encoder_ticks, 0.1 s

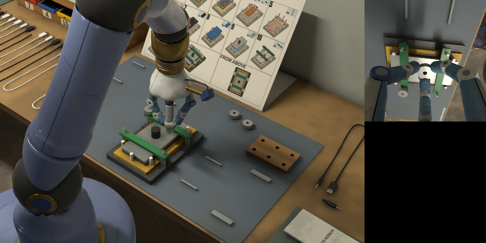R joints 51 19 64 124 -23 49 -130, 411 31 108, 1 0 -100, -92 39 -1, 20, tips 0 -18 146, 15 9 146, -15 8 146. Torso joints 474. Base. Camera -268 -530 865, 60 47 -65, 63 -78 2
2628,2261,2773,3463,1790,2605,568,20,0,-18,146,15,9,146,-15,8,146,474,0,0,2048

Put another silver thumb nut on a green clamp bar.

2769,2230,2888,3536,1803,2579,337,5,0,-9,142,3,3,140,-2,1,139,474,0,0,2048
